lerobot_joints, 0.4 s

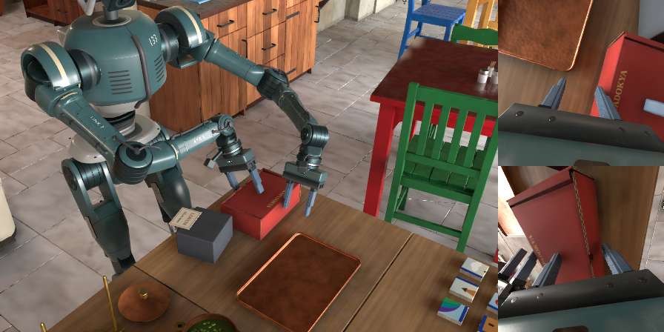R joints 61 -6 -93 86 35 -85 -5, 406 138 62, 43 8 -90, -88 -16 -44, 76. L joints 55 34 -61 70 80 -71 -53, 563 168 63, 9 -41 -91, -98 -20 -1, 55. Torso joints 422. Base. Camera 1224 -723 942, -57 60 -56, 73 69 0
{"right_j1.pos": 61.0, "right_j2.pos": -5.8, "right_j3.pos": -93.5, "right_j4.pos": 86.5, "right_j5.pos": 35.1, "right_j6.pos": -85.3, "right_j7.pos": -4.9, "right_grip.pos": 69, "left_j1.pos": 55.4, "left_j2.pos": 33.8, "left_j3.pos": -60.9, "left_j4.pos": 70.1, "left_j5.pos": 80.4, "left_j6.pos": -71.2, "left_j7.pos": -52.7, "left_grip.pos": 50, "t1.pos": 422.4, "forward.pos": 0.0, "left.pos": 0.0, "turn_left.pos": 0.0}

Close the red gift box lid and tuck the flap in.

{"right_j1.pos": 61.3, "right_j2.pos": 4.1, "right_j3.pos": -91.4, "right_j4.pos": 99.6, "right_j5.pos": 36.0, "right_j6.pos": -80.7, "right_j7.pos": -7.7, "right_grip.pos": 68, "left_j1.pos": 56.8, "left_j2.pos": 37.4, "left_j3.pos": -59.6, "left_j4.pos": 77.3, "left_j5.pos": 81.1, "left_j6.pos": -74.8, "left_j7.pos": -48.3, "left_grip.pos": 14, "t1.pos": 421.9, "forward.pos": 0.1, "left.pos": 0.0, "turn_left.pos": 0.0}
